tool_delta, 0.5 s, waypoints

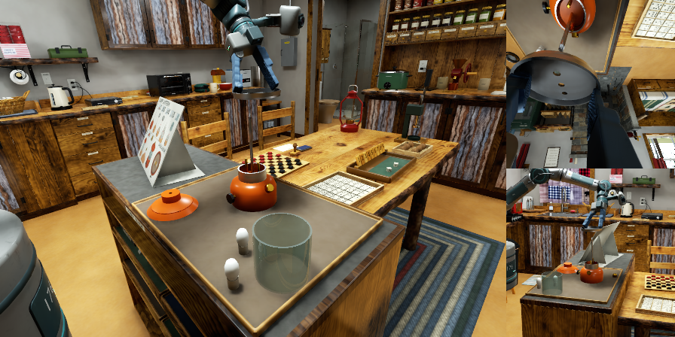R 44 50 692, 42 80 -42, 85 -19 49, 83. Camera 388, -2 37 93, 100 5 0

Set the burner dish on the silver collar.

R544484513500500500503
